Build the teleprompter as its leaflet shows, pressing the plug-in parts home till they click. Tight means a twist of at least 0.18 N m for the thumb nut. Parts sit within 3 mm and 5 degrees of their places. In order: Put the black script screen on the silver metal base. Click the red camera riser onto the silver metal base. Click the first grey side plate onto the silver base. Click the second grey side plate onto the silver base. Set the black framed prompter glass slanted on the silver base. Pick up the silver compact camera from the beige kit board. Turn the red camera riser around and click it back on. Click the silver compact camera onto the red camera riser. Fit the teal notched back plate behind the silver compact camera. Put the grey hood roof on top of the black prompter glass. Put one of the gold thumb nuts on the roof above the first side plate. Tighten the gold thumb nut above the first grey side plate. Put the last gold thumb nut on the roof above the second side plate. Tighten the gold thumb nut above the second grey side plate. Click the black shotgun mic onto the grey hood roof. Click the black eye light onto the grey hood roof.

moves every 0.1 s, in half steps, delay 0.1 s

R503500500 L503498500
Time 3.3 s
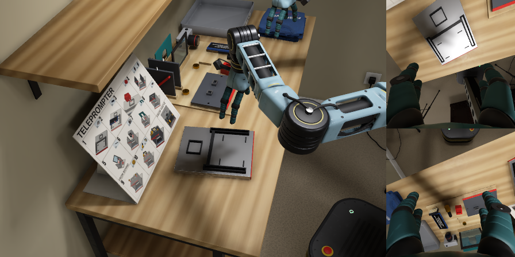C544 R569688570500600500438500422112t519434631i519566631m481566631r481434631e645644569 L523694469500600500562500578112t519566631i519434631m481434631r481566631e550649398

R519508487
R545524468
R566538452
R577544444
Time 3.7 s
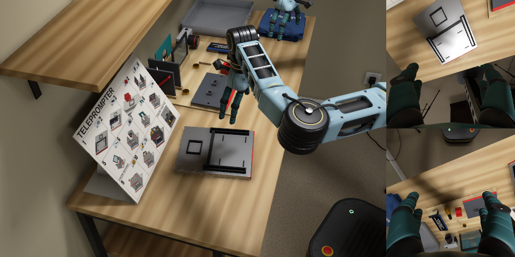C544 R572690566500600501438500422112t519434631i519566631m481566631r481434631e648644571 L523694469500600500562500578112t519566631i519434631m481434631r481566631e550649397

R578546442
R576546441e554520528
R561536452e536514518
R537520472e520508510
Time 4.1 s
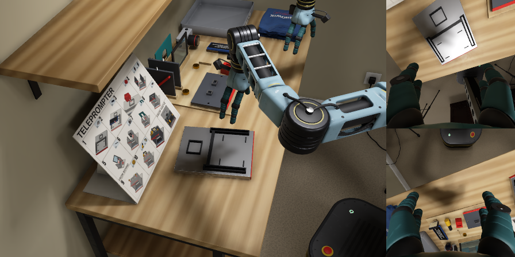C544 R585699557499600501438500422112t519434631i519566631m481566631r481434631e658649578 L524694469500600500562500578112t519566631i519434631m481434631r481566631e550649398

Re508500503
R507502497
hold
hold
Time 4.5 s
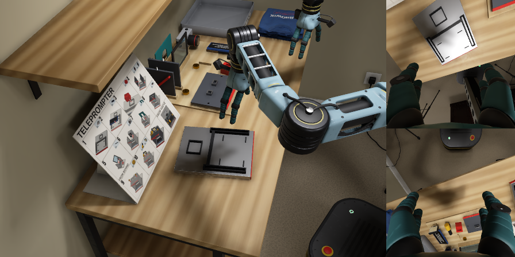C544 R588700554500600500438500422112t519434631i519566631m481566631r481434631e661649579 L523694469500600500562500578112t519566631i519434631m481434631r481566631e550649398

B502499503
B506498512
B512497525
B519495537
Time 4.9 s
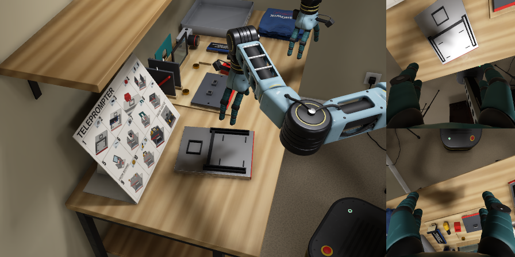C544 R585700554500600500440500420112t519434631i519566631m481566631r481434631e658649580 L523693467500600500560500580112t519566631i519434631m481434631r481566631e550649397

B525494547
B529493556
B533492564
B536491570
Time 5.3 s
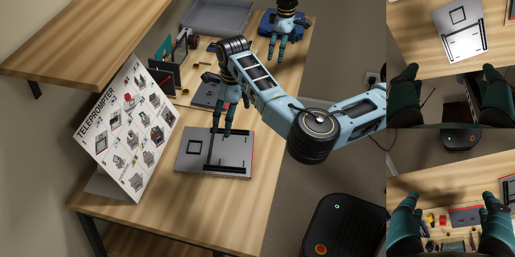C544 R564701550500600500452500412112t519434631i519566631m481566631r481434631e635649586 L515694454500600500548500588112t519566631i519434631m481434631r481566631e553649390

B538491574
B539491576
B539491575
B538492573
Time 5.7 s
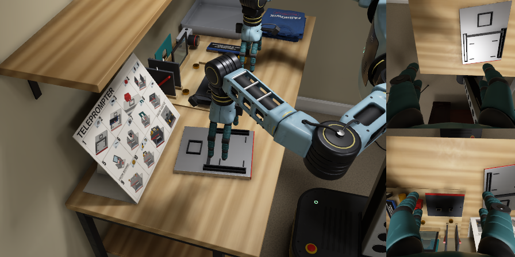C544 R535700538500600500474500404112t519434631i519566631m481566631r481434631e597649589 L509694434500600500526500596112t519566631i519434631m481434631r481566631e560649380

B536492569
B532492563
B528493556
B524494546
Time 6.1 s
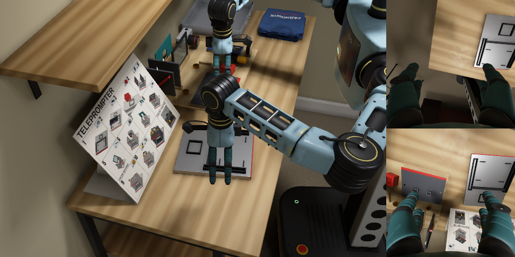C544 R511701522500600500494500400112t519434631i519566631m481566631r481434631e560649584 L507694414500600500506500600112t519566631i519434631m481434631r481566631e569649372

B518495535
B512497524
B506499512
hold
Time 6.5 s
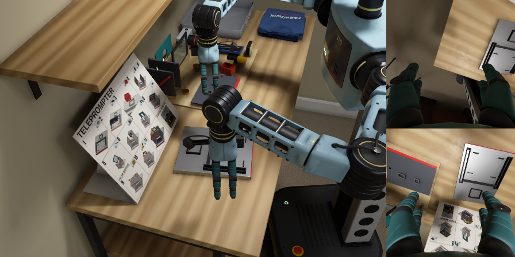C544 R501701513500600500503500400112t519434631i519566631m481566631r481434631e541649579 L507694406500600500497500600112t519566631i519434631m481434631r481566631e574649368

hold
hold
hold
hold
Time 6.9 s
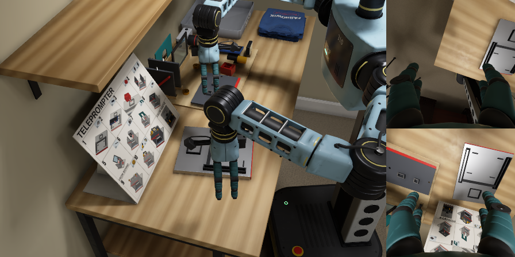C544 R502700512500600500504500400112t519434631i519566631m481566631r481434631e540649578 L508694405500600500496500600112t519566631i519434631m481434631r481566631e574649368

hold
hold
R504506522500502500500t500502500i500498500m500498500r500502500 L512500504505502506500
R503516544497504500500t500512500i500488500m500488500r500512500 L522502503512506514500
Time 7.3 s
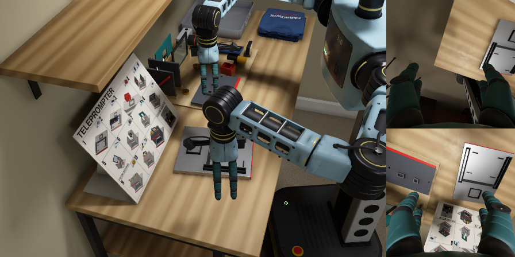C544 R501700512500600500504500400112t519434631i519566631m481566631r481434631e540649578 L508694405500600500497500600112t519566631i519434631m481434631r481566631e574649368

R505528572497506500500 L535506506523510523500
R507536591494508501500t500511500i500489500m500489500r500511500 L544508507529512528500
R507542603496508499500t500500499i500500499m500500499r500500499 L549510508534512532500
R507544611496508499500t500509500i500486501m500486501r500514501 L549510508536512533500
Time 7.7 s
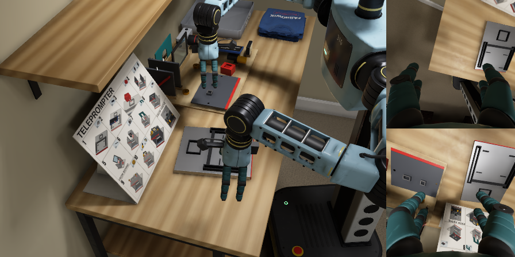C544 R502705522500600498500498400092t519446631i519554632m481554632r481446632e545652587 L512695406489599511502489599112t519566631i519434631m481434631r481566631e586651363

R506546615496510499500t500504500i500496500m500496500r500504500 L549510508536512533500
R506546615497510500500e566510562 L550512506537514534500
R509546612497510500500t500511500i500485500m500485500r500515500e565506554 L559516507541518539500
R509542607497510500500t500499500i500501499m500501499r500499499 L566518508547520544500
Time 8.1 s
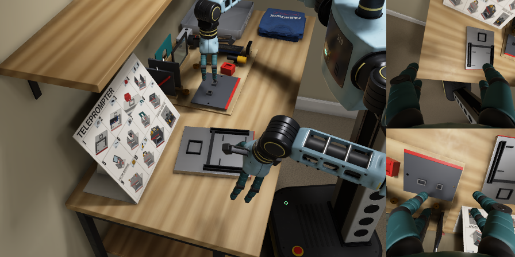C544 R503714545500600495494495400080t519452631i519548632m481548632r481452632e557655599 L521697408469588536517467593112t519566631i519434631m481434631r481566631e607652360

R511540601497508500500 L569518507548518546500
R512536597497508500500e537506521 L564518506548516546500e615526538
R511534591497508500500 L554516507541514542500e591536538
R512532587496508502500 L544514507538512537500e564544534
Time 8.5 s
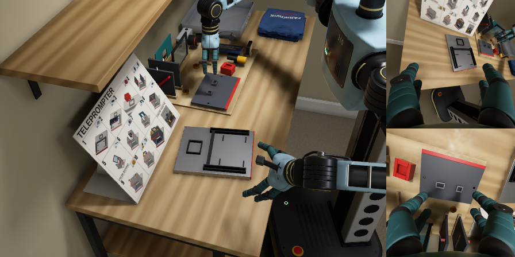C544 R504721562499600493489493401081t519451631i519548631m481548631r481452631e567656607 L533700410454563562538450578112t519566631i519434631m481434631r481566631e631654365

R515528586496508502500 L535510506529510528500e546542528
R519526590497508500500 L531508505524510522500e531538522
R522524597497508500500 L530506506521510522500e525532520
R526522602496508502500 L530504509521510522500e525530520
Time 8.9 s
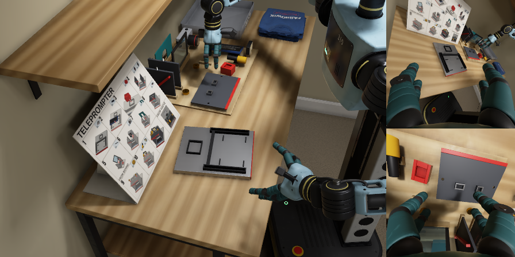C544 R507726578498599490484490402082t519451631i519549631m481549631r481451631e576656611 L538701411449542575552446566112t519566631i519434631m481434631r481566631e641661371

R530522610496508502500 L535504510523510526500e526538526
R532520616496510502500 L537502509523510526500
R535518623497510500500 L528504505518508520500
R537518624497510500500 L515504503509504511500
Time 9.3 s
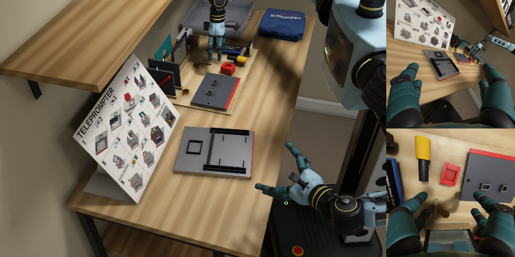C544 R512730598497599487479486403082t519451631i519549631m481549631r481451631e586656614 L544702413448524582564446555112t519566631i519434631m481434631r481566631e646668375

R537516620497510500500 L506504502
R535514613496510502500
R533514612496510502500
R534514610496510502500
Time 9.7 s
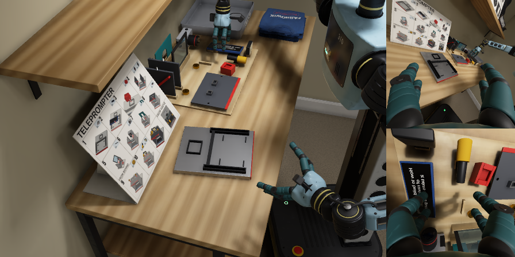C544 R518733619495599484473483405082t519451631i519549631m481549631r481451631e592655615 L545702413449520583566447553112t519566631i519434631m481434631r481566631e647670377

R530516592
R522518569500506500500 L501500498
R512518538
R506516516
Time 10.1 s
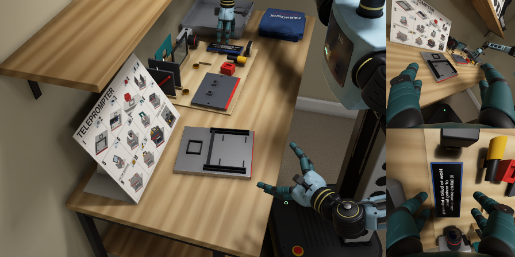C544 R523737635494598482470481407082t519451631i519549631m481549631r481451631e592656615 L545702414449520583566447553112t519566631i519434631m481434631r481566631e646670377

hold
R501504498
hold
R501500498
